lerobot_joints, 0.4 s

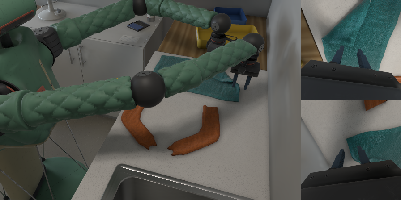R joints 103 -4 -105 42 -70 90 -35, 986 164 83, -1 0 -100, -98 19 1, 40. L joints 100 47 -91 87 96 -96 13, 878 324 84, 0 0 -100, -45 -89 0, 42. Torso joints 538. Base. Camera 685 -831 840, -7 74 -66, 99 11 2
{"right_j1.pos": 103.5, "right_j2.pos": -4.1, "right_j3.pos": -104.6, "right_j4.pos": 42.4, "right_j5.pos": -69.6, "right_j6.pos": 89.7, "right_j7.pos": -34.6, "right_grip.pos": 36, "left_j1.pos": 99.7, "left_j2.pos": 46.8, "left_j3.pos": -90.9, "left_j4.pos": 86.9, "left_j5.pos": 95.8, "left_j6.pos": -95.9, "left_j7.pos": 13.5, "left_grip.pos": 38, "t1.pos": 537.5, "forward.pos": 0.0, "left.pos": 0.0, "turn_left.pos": 0.0}

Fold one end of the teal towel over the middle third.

{"right_j1.pos": 103.4, "right_j2.pos": -4.9, "right_j3.pos": -104.7, "right_j4.pos": 41.0, "right_j5.pos": -69.8, "right_j6.pos": 89.6, "right_j7.pos": -34.4, "right_grip.pos": 36, "left_j1.pos": 99.7, "left_j2.pos": 46.8, "left_j3.pos": -90.9, "left_j4.pos": 86.9, "left_j5.pos": 95.7, "left_j6.pos": -95.8, "left_j7.pos": 13.1, "left_grip.pos": 38, "t1.pos": 537.6, "forward.pos": 0.0, "left.pos": 0.0, "turn_left.pos": 0.0}
